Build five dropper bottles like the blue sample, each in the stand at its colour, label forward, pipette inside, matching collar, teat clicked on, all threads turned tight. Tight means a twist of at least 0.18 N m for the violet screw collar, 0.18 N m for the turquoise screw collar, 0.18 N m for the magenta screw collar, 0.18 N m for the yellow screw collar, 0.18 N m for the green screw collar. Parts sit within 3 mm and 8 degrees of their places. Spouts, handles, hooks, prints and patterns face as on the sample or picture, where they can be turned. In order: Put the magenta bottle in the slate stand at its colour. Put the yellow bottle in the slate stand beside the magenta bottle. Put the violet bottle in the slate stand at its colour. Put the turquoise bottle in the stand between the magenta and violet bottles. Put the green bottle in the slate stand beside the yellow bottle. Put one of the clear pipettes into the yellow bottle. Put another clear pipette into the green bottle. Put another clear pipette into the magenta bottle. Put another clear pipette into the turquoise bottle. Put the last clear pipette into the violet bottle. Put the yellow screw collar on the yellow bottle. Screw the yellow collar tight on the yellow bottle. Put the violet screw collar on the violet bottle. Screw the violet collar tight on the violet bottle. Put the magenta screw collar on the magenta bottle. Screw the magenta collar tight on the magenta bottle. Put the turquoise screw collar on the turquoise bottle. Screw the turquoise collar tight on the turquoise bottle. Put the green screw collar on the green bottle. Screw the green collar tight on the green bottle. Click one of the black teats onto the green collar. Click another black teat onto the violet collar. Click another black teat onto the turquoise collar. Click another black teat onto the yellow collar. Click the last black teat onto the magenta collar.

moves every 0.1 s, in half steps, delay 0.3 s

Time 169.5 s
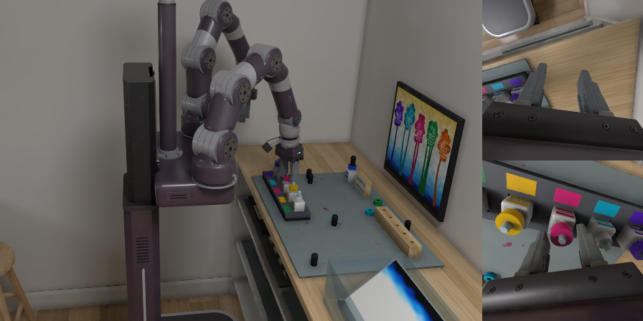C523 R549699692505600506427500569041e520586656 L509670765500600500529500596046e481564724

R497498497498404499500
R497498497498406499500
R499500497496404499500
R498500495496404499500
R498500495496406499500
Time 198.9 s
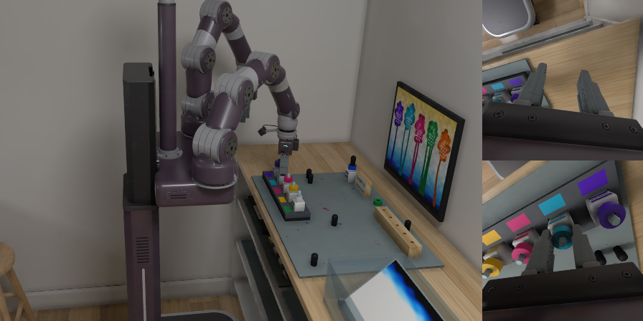C523 R546699708499600500532501595029e519593666 L509670765500600500529500596046e481564724

R499500497500618500500
R499500497500618500500
R499500497500598500500
R499500497500570500500
R499500497500540500500
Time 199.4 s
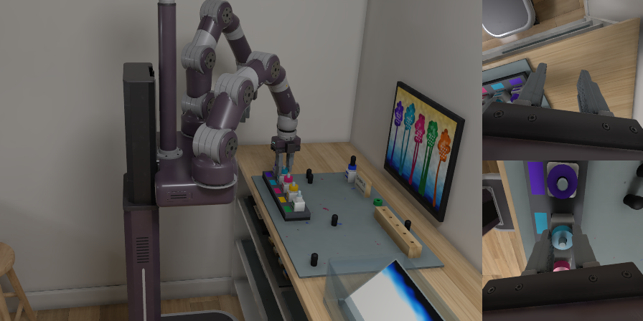C523 R546699708500600500596500527029e519593666 L509670765500600500529500596046e481564724

hold
hold
R499498497499500502512
hold
R499498497502498501500
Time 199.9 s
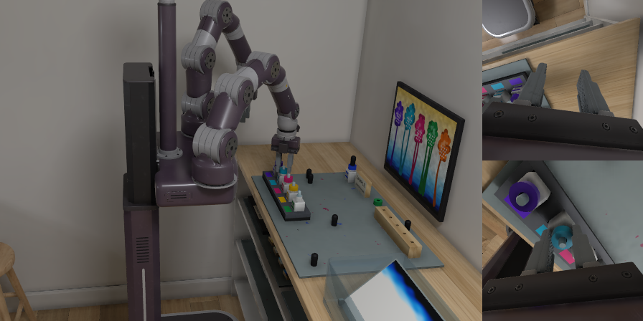C523 R546699708500600499596500471029e519593666 L509670765500600500529500596046e481564724

R498498499503476499500
R498498499501448498500
R499498497500420500500
R499498497500400500500
R499498497500392500500
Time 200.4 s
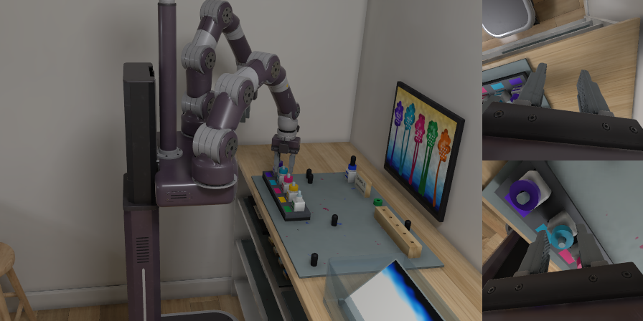C523 R546699708500600500597500477041e519593666 L509670765500600500529500596046e481564724

R499500497500388500500
R499500497500388500500
R499498497500388500500
R498498499500390500500
R500498500500390500500
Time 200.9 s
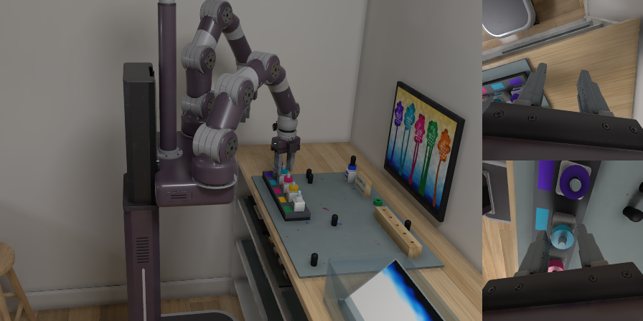C523 R546700708499600499579501561041e519593666 L509670765500600500529500596046e481564724

R499498497500388500500
R499498497500388500500
R499498497502388501500
R499498497502388501500
R499498497501390498500
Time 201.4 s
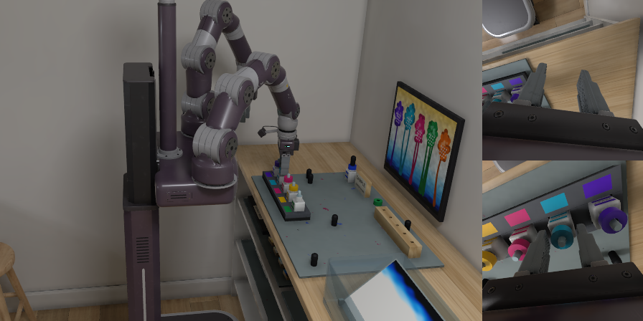C523 R546700708499600499478501598041e519593666 L509670765500600500529500596046e481564724

R499498497501388498500
R499498497500388500500
R499500497500388500500
R499500497501388498500
R498498499501388498500
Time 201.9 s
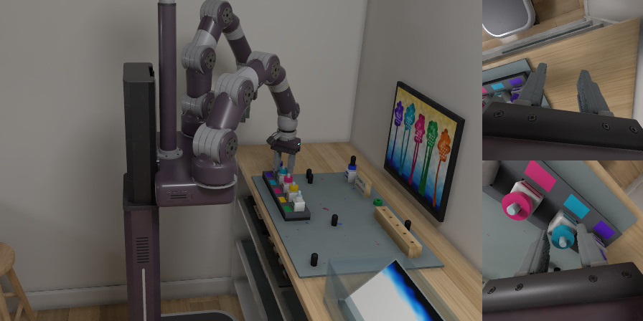C523 R546699708499600500405499532041e520593666 L509670765500600500529500596046e481564724

R498498499500388500500
R499498497500388500500
R501498498501390498500
R501498498501390498500
R499498497500388500500
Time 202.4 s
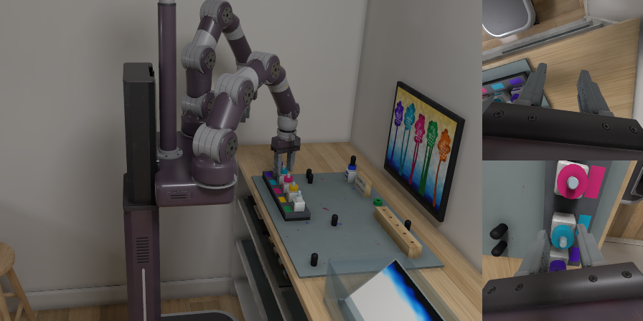C523 R546700708499600499424499435041e520593666 L509670765500600500529500596046e481564724

R499498497500390500500
R499498497500408500500
R498498499500434500500
R498498499500462500500
R499498497503486499483
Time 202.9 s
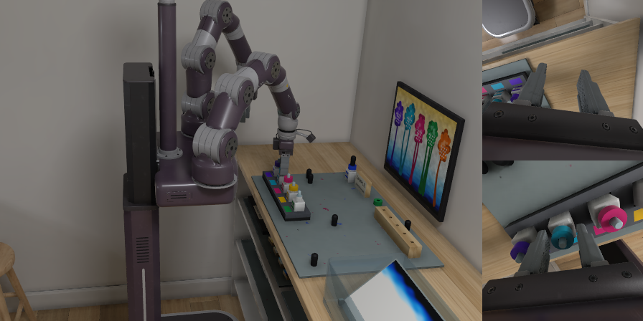C523 R546699708499600499505499400041e520593666 L509670765500600500529500596046e481564724

hold
R499498497500502500500
hold
R499500497500502500500
R499498497500522500490
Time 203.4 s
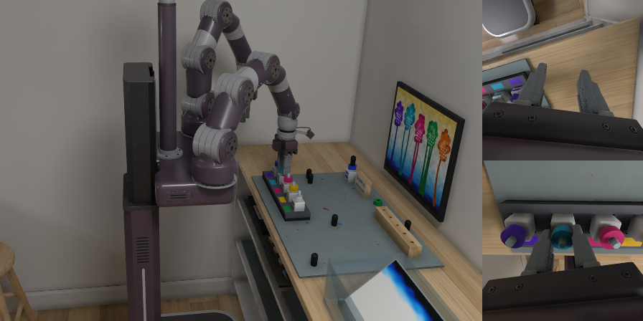C523 R546699708500600500537500407030e519593666 L509670765500600500529500596046e481564724

R499498497500550500500
R499498497500580500500
R499500497500598500500
R499500497500606500500
R499498497500610500500
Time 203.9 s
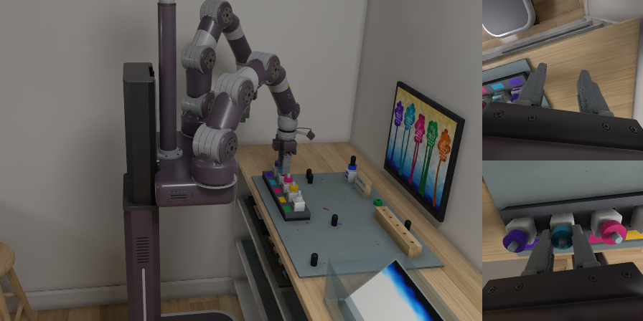C523 R546699708499600500512500401030e519593666 L509670765500600500529500596046e481564724

R499498497500610500500
R498498499499608502500
R500500500499610502500
R498500499500610500500
R499500497500610500500
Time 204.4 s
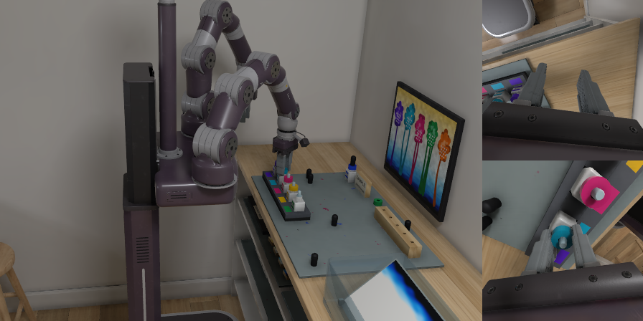C523 R546700708500600500424499435030e519593666 L509670765500600500529500596046e481564724

R501498498500610500500
R501498498502610501500
R500500500500608500500
R500500500500610500500
R500500500501610498500
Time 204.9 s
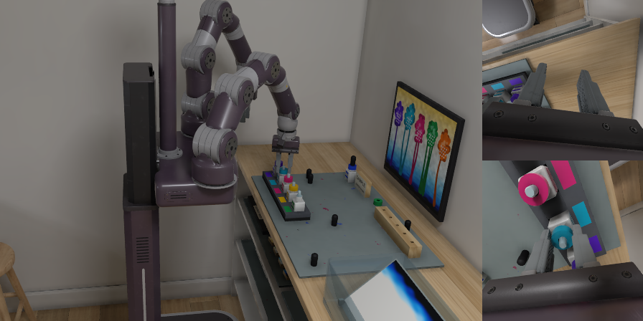C523 R546700708499600499405500530030e520594666 L509670765500600500529500596046e481564724

R501500498501610498500
R501500498503610499500
R501498498502610501500
R501498498500608500500
R501498498501590498500
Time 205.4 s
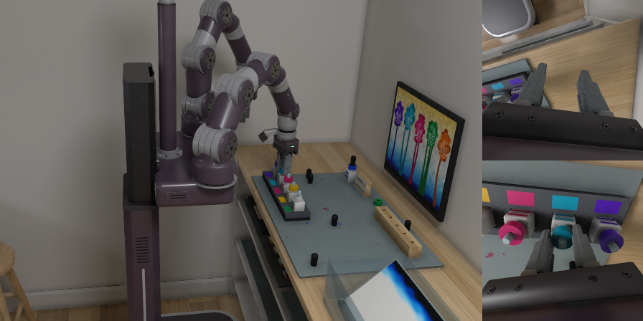C523 R546700708499600499465501594030e520594666 L509670765500600500529500596046e481564724

R499500497501568498500
R498498499500540500500
hold
hold
R498498499502502501511
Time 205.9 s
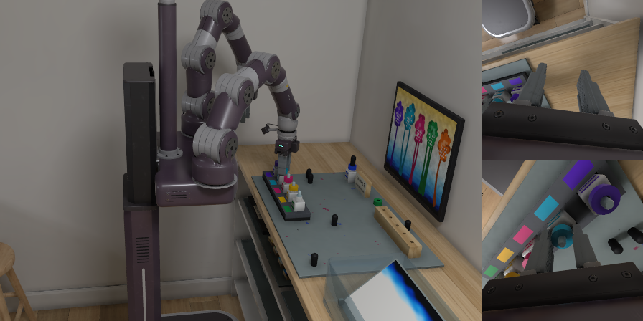C523 R546700708500600499550501587031e520594666 L509670765500600500529500596046e481564724

hold
hold
R499488496
R499474496
R501464498
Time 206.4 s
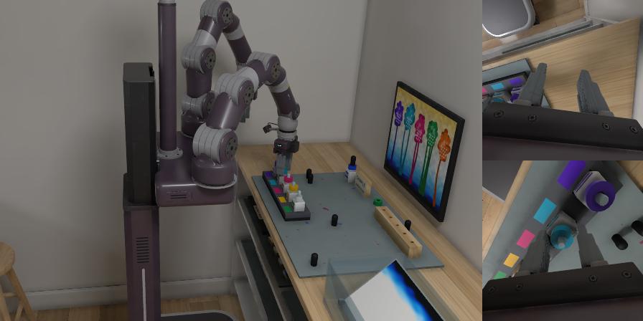C523 R546700708499600500552501585041e520594666 L509670765500600500529500596046e481564724

R503460497498498499500
R522468491499490497500
R545480482498478495509
R573492475496466492500
R596498469497454490500
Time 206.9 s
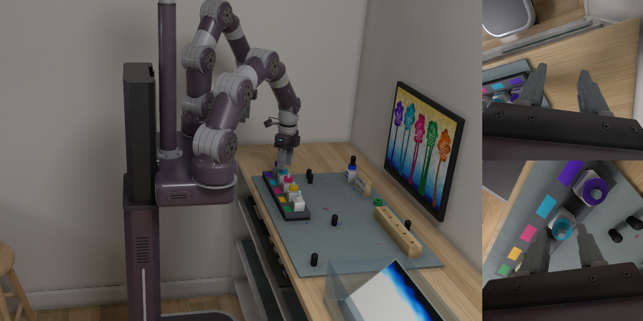C523 R546693708499600499552501585041e519590664 L509670765500600500529500596046e481564724

R608502464497448490500
R613506462498446489500
R615506463498446487500
R615506463500446487500
R615506465503446486500
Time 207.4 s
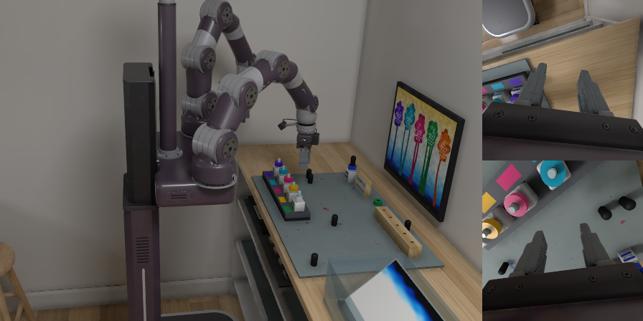C523 R567691702506600498521501598050e527592661 L509670765500600500529500596046e481564724

R615506465503446486500
R617504465503446486500
R615506465505446487500
R611514468507446487500
R604526469506450489500
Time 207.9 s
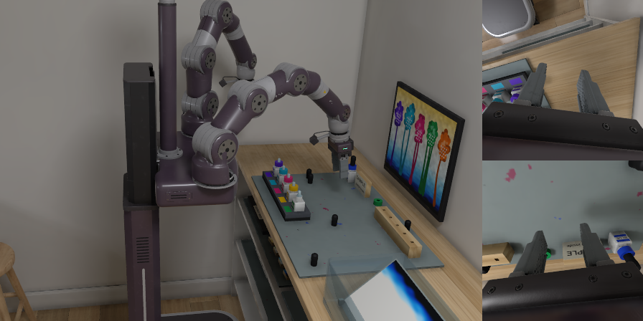C523 R600693692515599505467500594050e544602653 L509670765500600500529500596046e481563724

R583542475505460491500
R555558482505472493500
R529554491504486495500
R510542497
R500522500
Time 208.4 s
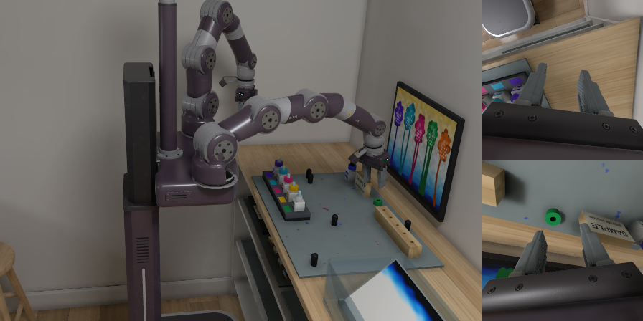C523 R626701685517597518431499572050e557623646 L509670765500600500529500596046e481563724

R498508499501500498500
hold
hold
R498512499
R498526499
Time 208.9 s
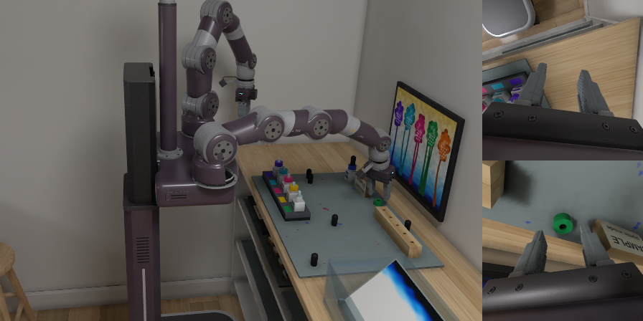C523 R628709684518596519428499570050e559629646 L509670765500600500529500596046e481563724

R498530499
R500524500
R498514499
hold
hold
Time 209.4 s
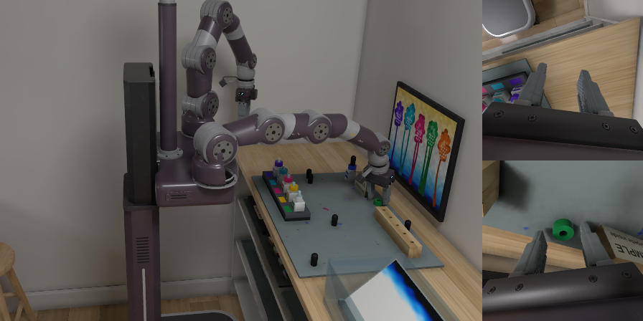C523 R628713684518596519428500570050e559633646 L509670765500600500529500596046e481564724

hold
R499498497500500500460
R499498497500500500460
R499498497500500500460
R499498497500500500490
